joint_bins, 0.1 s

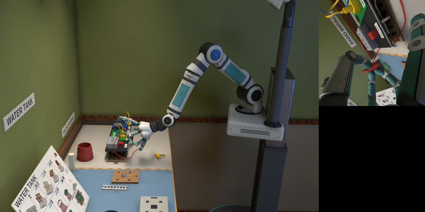R joints -34 43 111 -141 39 64, 684 293 143, 87 10 -48, -17 98 -12, 10, tips 0 -13 132, 112 -36 129, 8 10 132, -7 10 132, -112 -36 130. Torso joints 707. Base. Camera 165 1856 902, 21 -92 -33, -97 -23 3

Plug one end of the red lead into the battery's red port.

132 134 119 125 125 128 0 128 128 128 128 128 128 128 128 128 128 128 128 128 128 128 128 128 128 128
